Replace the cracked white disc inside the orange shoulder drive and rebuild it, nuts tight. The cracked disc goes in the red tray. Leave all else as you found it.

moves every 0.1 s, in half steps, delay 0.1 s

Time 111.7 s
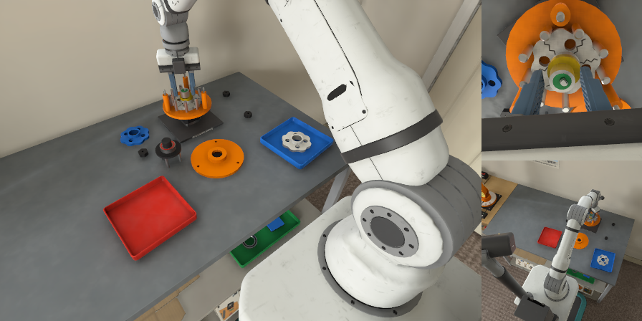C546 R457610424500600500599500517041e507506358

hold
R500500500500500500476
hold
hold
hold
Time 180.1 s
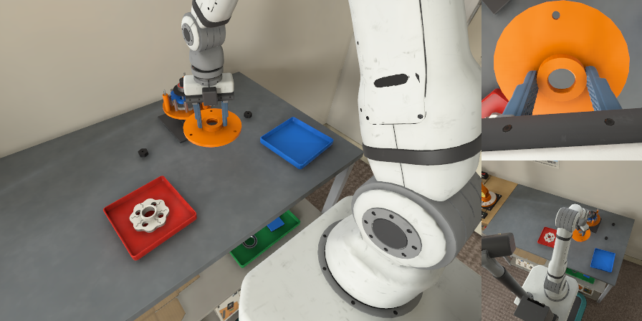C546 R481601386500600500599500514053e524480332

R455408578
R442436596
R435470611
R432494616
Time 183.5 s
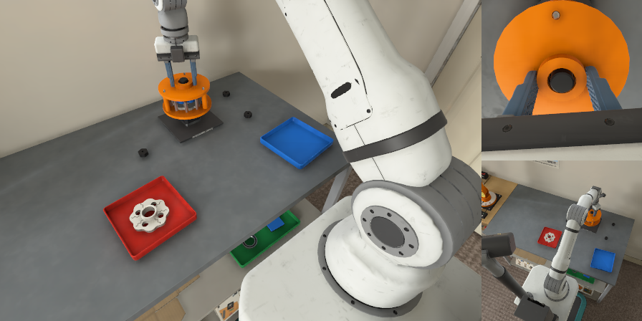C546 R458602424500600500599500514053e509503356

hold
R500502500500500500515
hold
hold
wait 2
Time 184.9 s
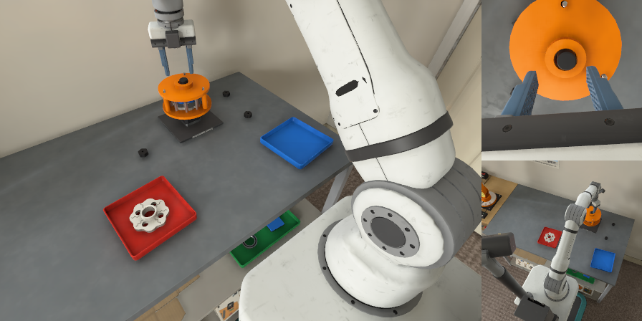C546 R454590419500600500597500525046e509498351

R425490394500432500500
R418508386500418500500
R420532387500410500500
R431566401500408500500
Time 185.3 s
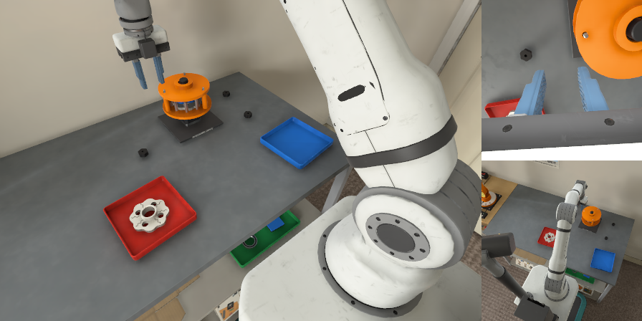C546 R441590400500600501576500565036e505495343

R447600423498408500500
R462622447498412500500
R476632468500422500500
R488618481500438502500
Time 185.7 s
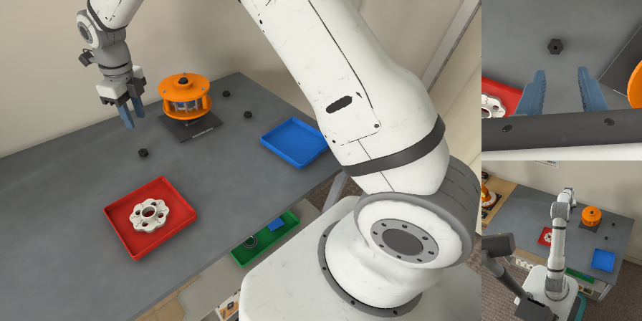C546 R431610385501600500524500597036e495500339

R496594491500456502500
R500558498500476502500
R500526500500490500500
R500504500
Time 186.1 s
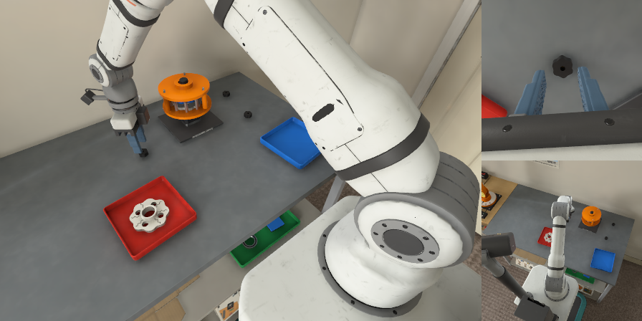C546 R430627384500600500497500600036e488509342

hold
hold
R502512500
R504524501
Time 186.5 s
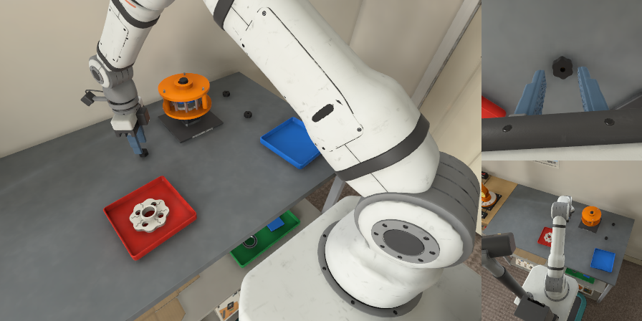C546 R430628383500600500497500600036e488510342

R504530501500502500500
R502524502
R500518500
R500514500
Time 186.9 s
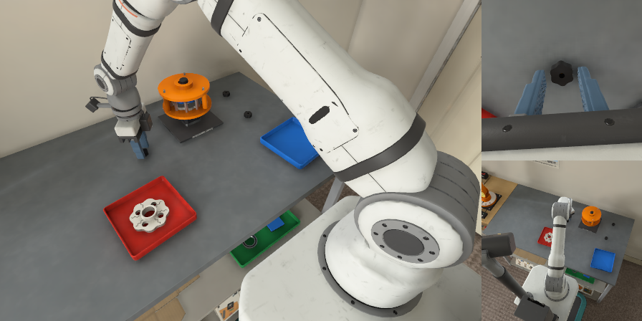C546 R430633384500600500498500600036e487512344

hold
R500504500
R500500500
R500500500500500500479
hold
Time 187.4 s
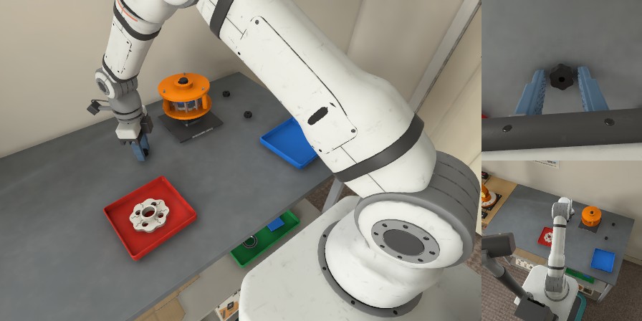C546 R430634384500600500498500600036e486513344

hold
hold
hold
hold
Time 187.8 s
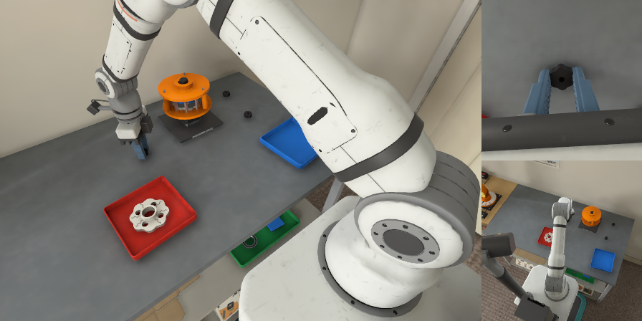C546 R430634384500600500498500600024e486513344

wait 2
R500476500
R500448500
R500412500
R500390500500492500500
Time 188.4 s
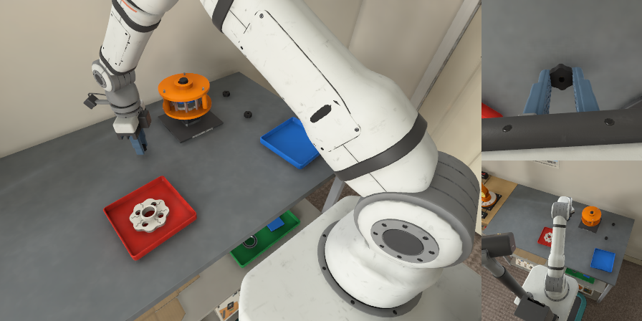C546 R430628384500600500498500600023e488510343

R501376504500460500500
R506376510500422500500
R513390523500396500500
R517408534500386500500
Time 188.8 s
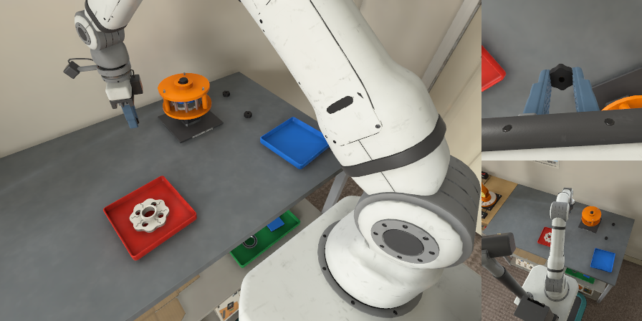C546 R431601386499600501454499589023e497497338

R524430548500382498500
R528444559500382498500
R534462569500382500500
R539476576500384500500
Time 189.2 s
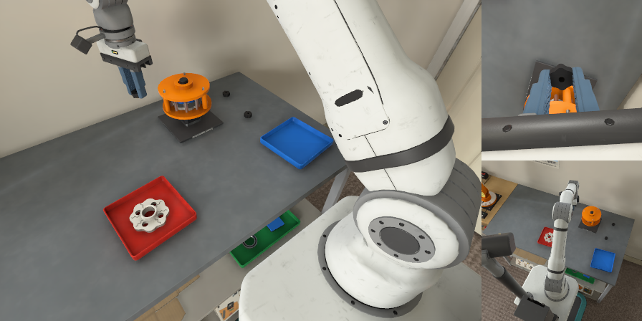C546 R436589397500600500404500528023e502496341

R542490579500392500500
R539500576500404500500
R530516560500428500500
R520530539500452500500
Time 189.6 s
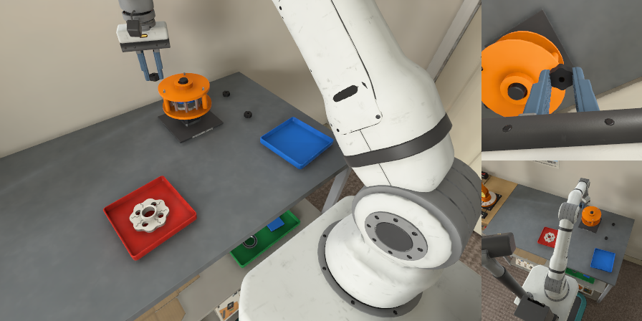C546 R444589412500600500407500464023e505499348

R508542518502476500500
R503544505
R500532500
R500512500500500500500
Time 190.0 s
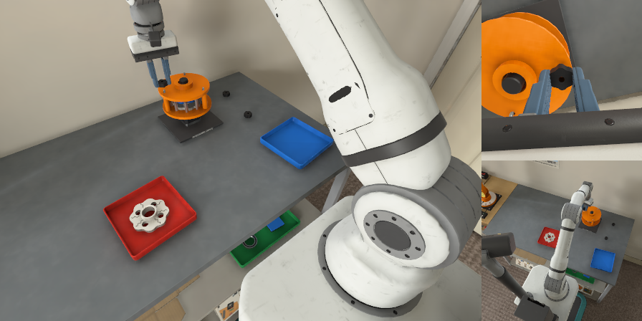C546 R445597414500600500411500454023e504502351

hold
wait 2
R500502498
R500506498
R500510498
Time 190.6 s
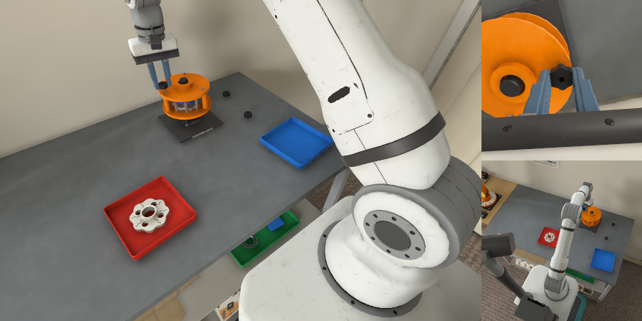C546 R445598414500600500411500454023e503502351

R500510500500502500500
R500510500500506500500
R500508500500514500500
R500510500500526500500
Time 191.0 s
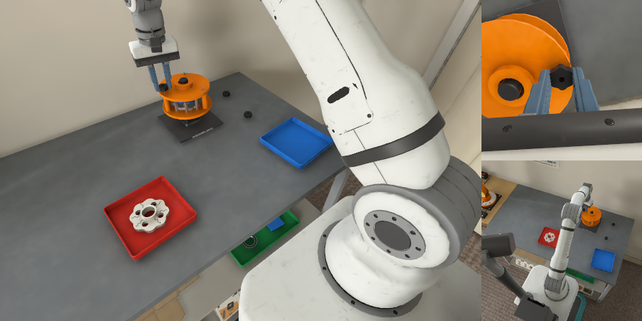C546 R445599414500600501410500456023e503503351

R500510498500542500500
R500506498498574500500
R498504498500604500500
R498504498500622500500
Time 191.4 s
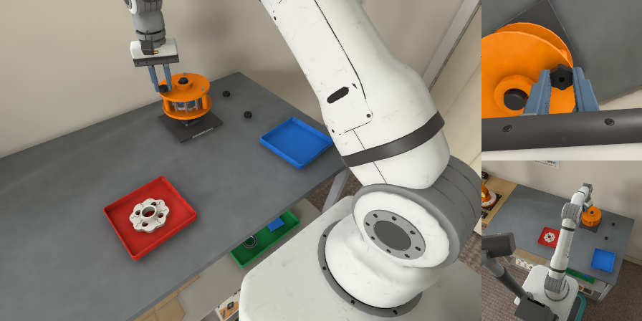C546 R445600414500600501400500493023e503503352

R498504498498626500500
R498504498500626500500
R498504498500626500500
R497504497500626502500
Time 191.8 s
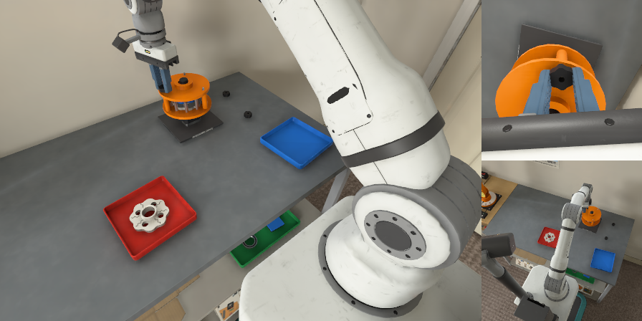C546 R445600414500600501429500570023e503503352

R497504497500626502500
R497504497500624500500
R496504499500624500500
R496504499500626502500
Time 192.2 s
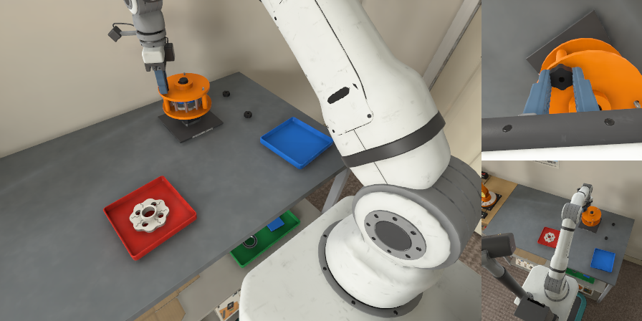C546 R446600414500600500496500600023e503503352

R496504499500626500500
R496504499500626500500
R498504502502626500500
R498502502502626500500
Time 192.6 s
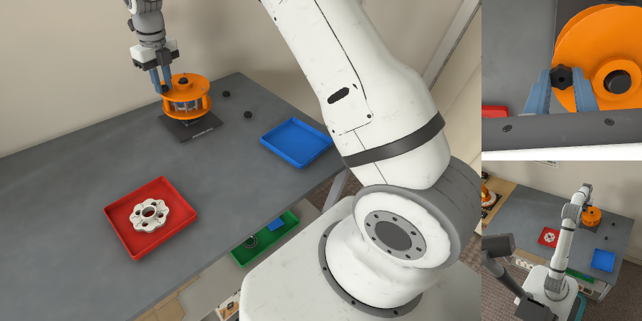C546 R445600414500600500580500560023e503503352

R498502502502626500500
R498502502502626500500
R498502502500626500500
R500502502500626500500
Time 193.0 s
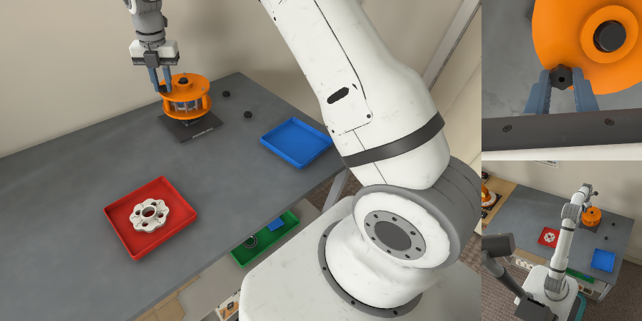C546 R445600414500600500598500479023e503503352

R500502502502626500500
R500502502502626500500
R500502502500626500500
R500502500500626500500
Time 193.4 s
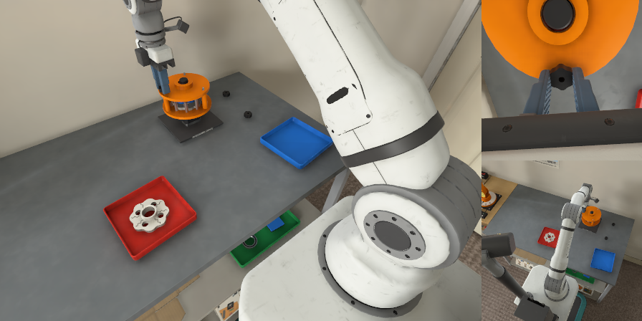C546 R445600414500600500547500412023e503503352

R500502500500626500500
R502502500500624500500
R500502500500616500500
R500502498500578498500
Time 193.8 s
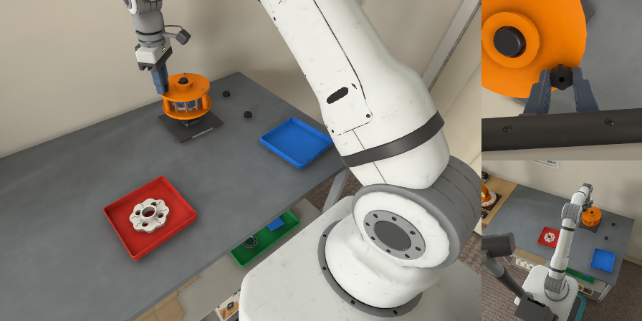C546 R445600414500600500474500403023e503503352

R500502498
hold
hold
R500500500500500500500
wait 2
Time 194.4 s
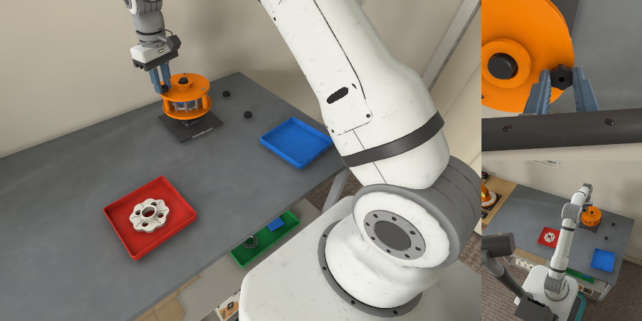C546 R445600414500600500443500418023e503503352

hold
R500500498500492500510
R500502498500478500509
R500502498500440500500
R500500500500402500500
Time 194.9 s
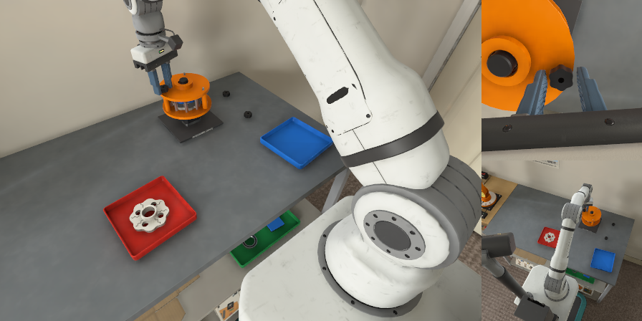C546 R445600414500600500452500412033e503503352

R500500500500380500500
R500500500500376500500
R500500498500376500500
R500498498500374500500
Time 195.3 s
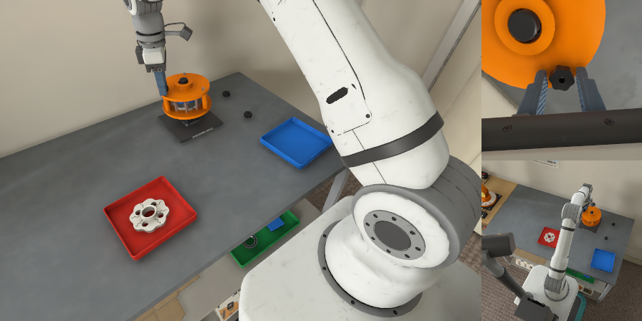C546 R445601414500600500530500405032e503503352

R500498500500374500500
R500500500500376500500
R502500500500376500500
R502500500500376500500
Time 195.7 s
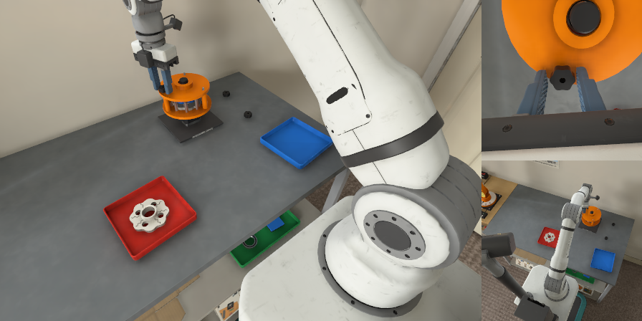C546 R445601414500600500596500471032e503503352

R500498500500376500500
R500500500500376500500
R500500498500374500500
R502500498500374500500
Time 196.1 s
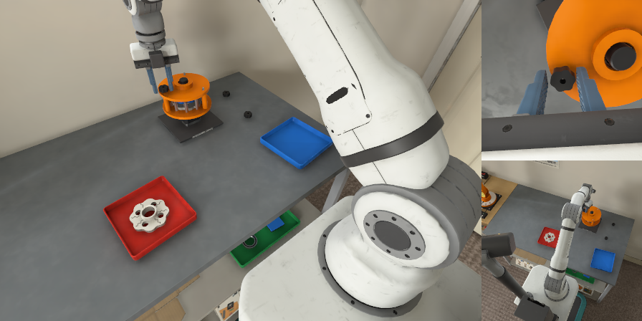C546 R445600414500600500584500554032e503503352

R500498500500376500500
R500500500500376500500
R500500500500376500500
R500500500500374500500
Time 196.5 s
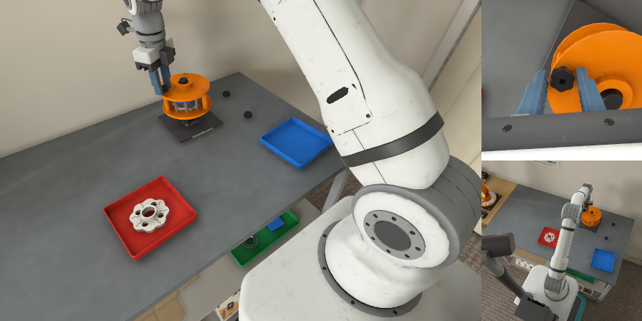C546 R445600414500600500525500597032e503503352

R500498500500374500500
R500500500500376500500
R500500500500376500500
R500500500500376500500
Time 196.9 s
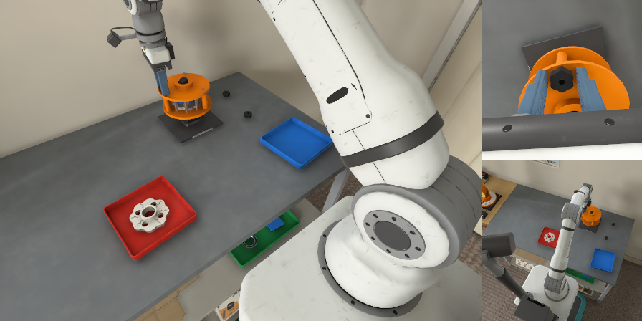C546 R445600414500600500443500582032e503503352

R500498500500374500500
R500498500500384500468
R500498500500430500500
R500500500500490500500
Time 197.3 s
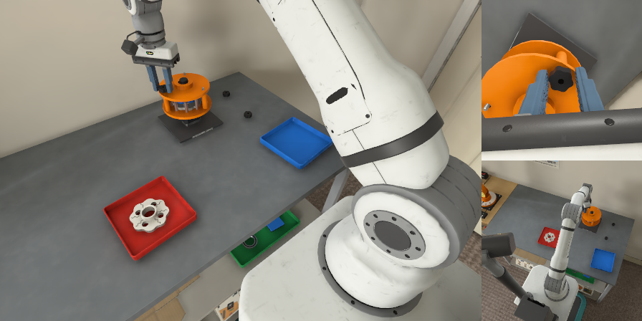C546 R445600414501600500401501512025e503504352

R500500500502554500500
R500500500502598500500
R500500500502620500500
R500500500502626500500
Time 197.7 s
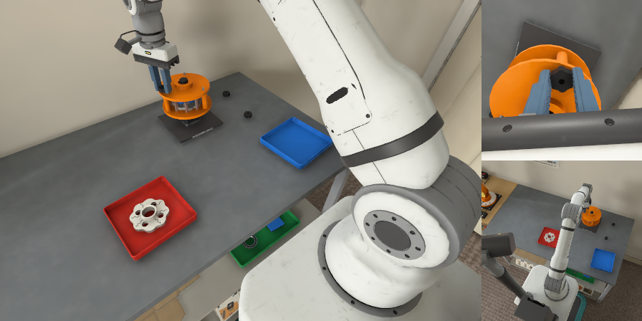C546 R445600414500600500421500562023e503503352

R500500500500626500500
R500500500500626500500
R500500500502624500500
R500500500500624500500
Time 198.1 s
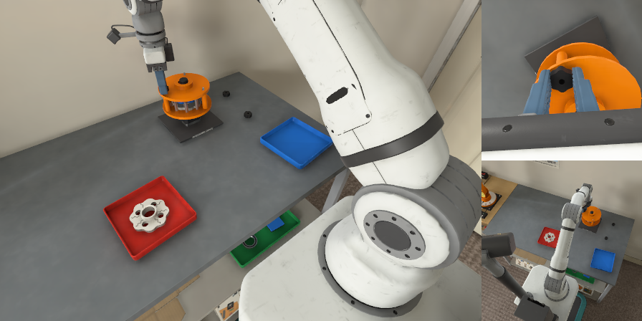C546 R445600414500600500485500599023e503503352

R500500498500624500500
R500500498500626500500
R500500498500626500500
R500500498500626500500
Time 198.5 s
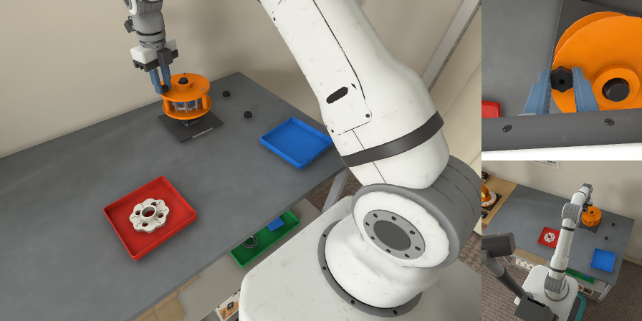C546 R445600414500600500573500568023e503503352

R500500498500624500500
R500500498500624500500
R498500498500624500500
R498500498500626500500
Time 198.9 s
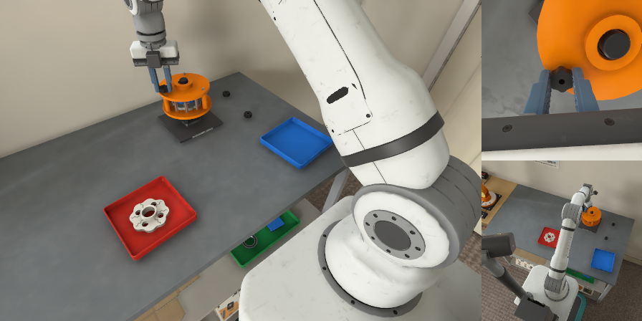C546 R445600414500600500600500500023e503503352

R498500498500626500500
R498500498500624500500
R498500498500624500500
R498500498500624500500
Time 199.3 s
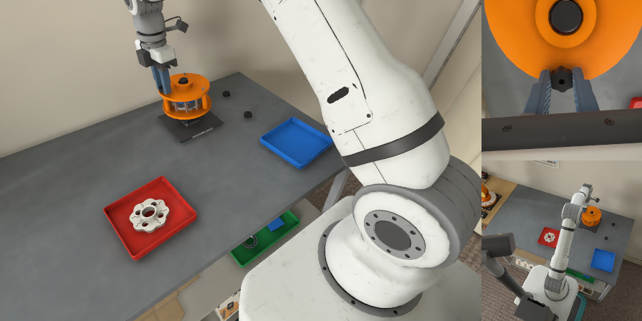C546 R445601414500600501557501418023e503503352

R498500498500626500500
R498500498500626500500
R498500500500626500500
R498500500500616500510
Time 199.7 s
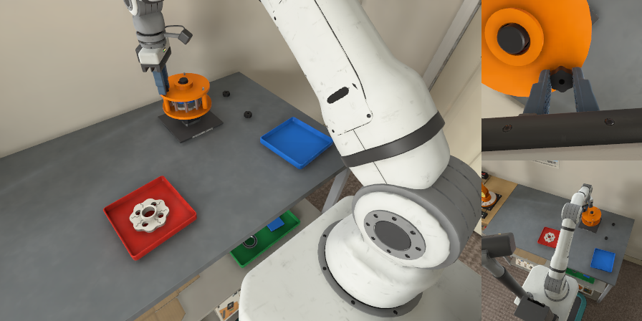C546 R445601414500600501474501403023e503503351

R498500500500568500509
R498500500500510500500
R500500500500446500500
R500500500500404500500
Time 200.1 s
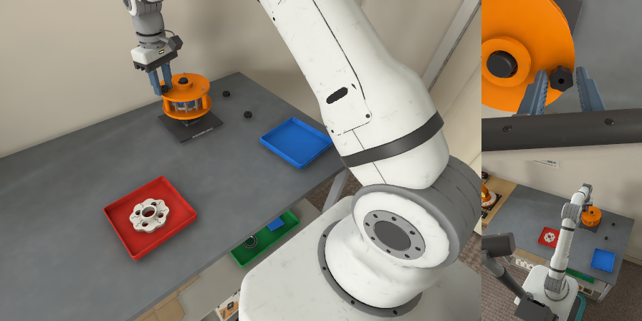C546 R445601414500600501459501409032e503503352

R500500500500380500500
R500500498498376500500
R500498498498374500500
R500500500500376500500
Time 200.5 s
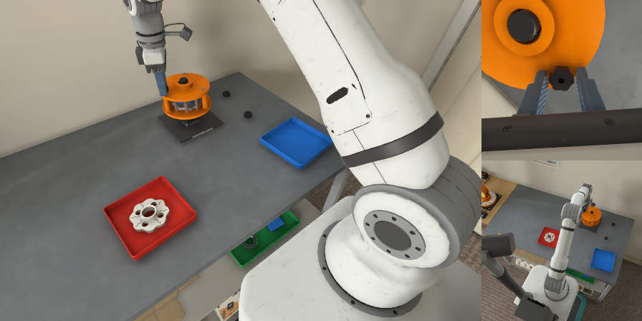C546 R445601414500600500540500408032e503503352

R500500500500376500500
R500500500500376500500
R500498500500374500500
R500500500500374500500
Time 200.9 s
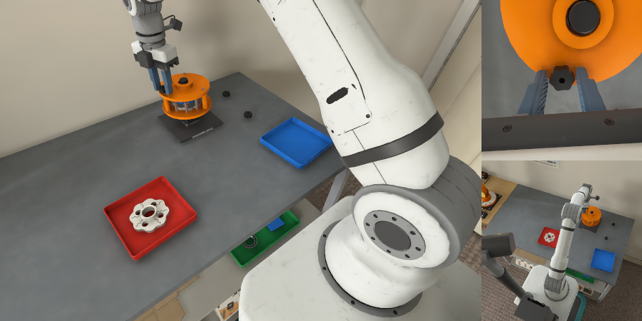C546 R445601414500600501592500461032e503503352

R500498500500376500500
R500500500498376500500
R500500500500376500500
R502500500500374500500
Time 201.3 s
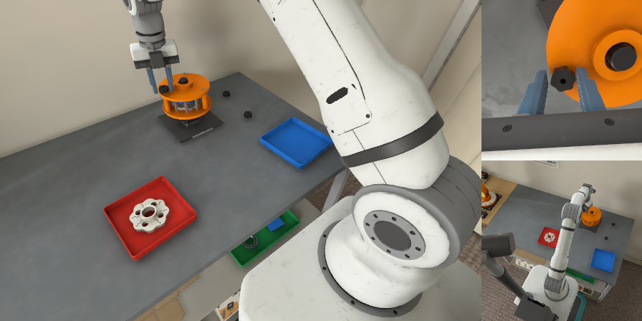C546 R445601414500600500585500553032e503504352

R500498498500374500500
R500498498500376500500
R500500500500376500500
R502500500500376500500
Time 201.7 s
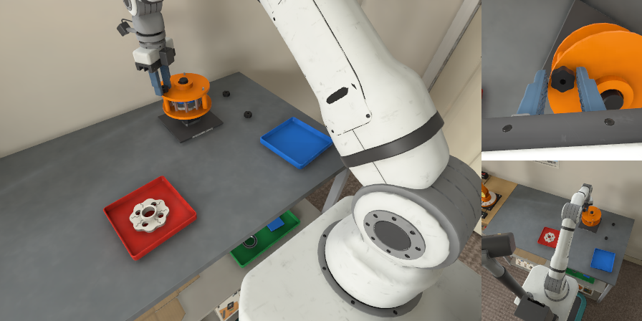C546 R445601414500600500514500599032e503503352

R502500500500376500500
R500500500500376500500
R500498500500374500500
R500500500500374500500
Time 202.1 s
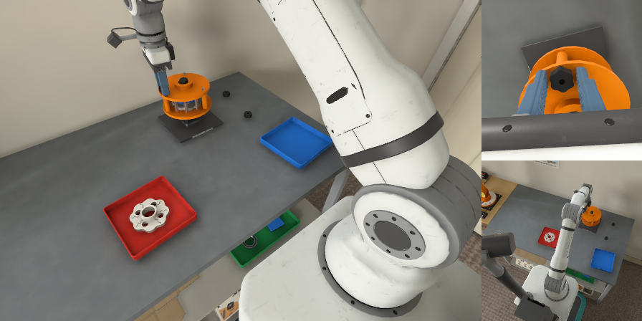C546 R445601414500600500434500575032e503504352

R500500500500376500500
R500500500500384500500
R500498500500422500500
hold
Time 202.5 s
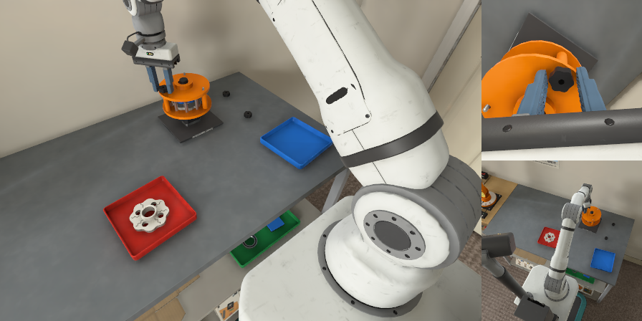C546 R445601414500600500401501510032e503504352

hold
hold
R500500500502508500468
R500500500502522500500
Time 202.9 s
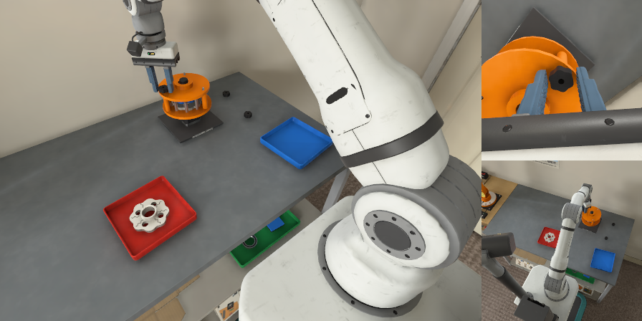C546 R445601414500600500400500509032e503504352

R500500498500560500500
R500500498500598502500
R498500500500620502500
R498500500500624500500
